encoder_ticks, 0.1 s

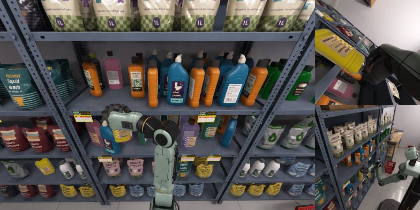R joints 5 31 139 66 -84 -100, 580 174 1213, 92 39 4, -39 92 0, 24, tips 20 35 148, 30 79 149, 9 79 149, -13 52 67. Torso joints 509. Base. Head 0 31. Camera 120 0 1512, 85 0 -52, 0 -100 0
2106,2397,3635,2798,1092,905,24,20,35,148,30,79,149,9,79,149,-13,52,67,509,0,0,2048,2048,2406

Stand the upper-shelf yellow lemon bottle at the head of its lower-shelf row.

2104,2350,3630,2796,1114,858,10,20,62,138,29,65,146,8,66,144,-13,52,67,510,0,0,2048,2048,2406
